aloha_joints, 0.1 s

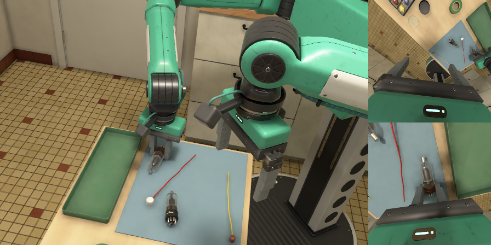R joints 94 18 -107 90 -86 75 24, 597 -27 17, 0 -1 -100, 72 -69 0, 29. L joints 125 46 -110 87 -67 97 -142, 616 318 310, 0 0 -100, 0 -100 0, 107. Torso joints 598. Camera 916 653 755, -38 -67 -64, -90 43 8
[2.180, 0.811, -1.919, 1.520, -1.168, 1.698, -2.479, 0.97, 1.639, 0.318, -1.865, 1.568, -1.506, 1.303, 0.423, 0.26, 0.598]

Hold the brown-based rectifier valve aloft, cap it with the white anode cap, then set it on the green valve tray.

[2.140, 0.783, -1.920, 1.535, -1.179, 1.651, -2.427, 0.87, 1.647, 0.319, -1.859, 1.568, -1.498, 1.311, 0.420, 0.00, 0.598]
